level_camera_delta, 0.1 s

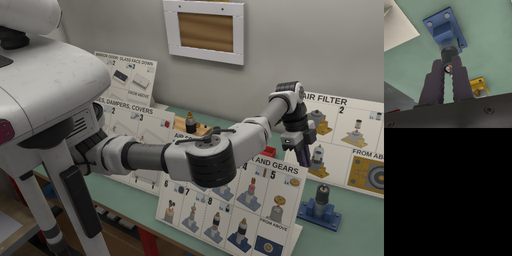R 281 643 745, 23 95 -23, 71 0 71, 12. Base. Camera 1638, -5 55 84, 100 9 0

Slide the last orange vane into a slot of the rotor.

R461501542503514502500 B500500500
